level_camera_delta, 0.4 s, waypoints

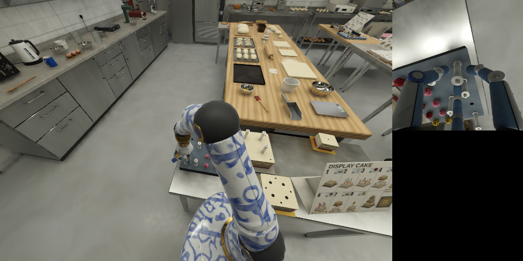R -62 699 389, 0 100 -1, -52 0 85, 40, tips 0 -28 147, 24 14 147, -24 14 146. Base. Camera 800, 0 76 65, 100 0 0

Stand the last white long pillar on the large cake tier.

R500502500500500500471t500516500i486492500m513492500 B500500500
